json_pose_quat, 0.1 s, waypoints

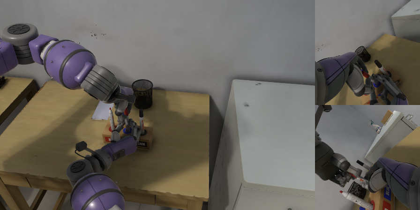R 548 139 836, 57 82 1, 82 -57 -4, 6, tips 18 37 124, 21 57 126, 9 57 125, -11 42 56. L 551 146 863, 0 0 -100, -76 -65 0, 7, tips 17 -28 106, 19 -58 108, 6 -43 74, -10 -41 66. Base. Camera 280 -439 1428, 43 64 -63, 83 -56 0
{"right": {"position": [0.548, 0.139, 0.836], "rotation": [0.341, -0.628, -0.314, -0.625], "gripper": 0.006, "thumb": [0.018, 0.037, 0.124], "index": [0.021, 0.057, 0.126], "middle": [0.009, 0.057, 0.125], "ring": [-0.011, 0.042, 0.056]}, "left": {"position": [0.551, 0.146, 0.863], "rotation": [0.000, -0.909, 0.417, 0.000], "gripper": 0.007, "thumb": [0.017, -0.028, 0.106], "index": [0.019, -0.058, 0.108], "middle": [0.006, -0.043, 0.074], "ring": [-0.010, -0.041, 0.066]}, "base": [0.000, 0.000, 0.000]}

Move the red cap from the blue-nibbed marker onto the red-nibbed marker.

{"right": {"position": [0.549, 0.139, 0.826], "rotation": [0.348, -0.635, -0.311, -0.615], "gripper": 0.000, "thumb": [0.021, 0.075, 0.102], "index": [0.019, 0.036, 0.116], "middle": [0.004, 0.037, 0.114], "ring": [-0.010, 0.042, 0.056]}, "left": {"position": [0.551, 0.146, 0.865], "rotation": [0.000, -0.910, 0.415, 0.000], "gripper": 0.002, "thumb": [0.018, -0.033, 0.104], "index": [0.020, -0.052, 0.105], "middle": [0.006, -0.043, 0.073], "ring": [-0.010, -0.041, 0.065]}, "base": [0.000, -0.001, 0.001]}
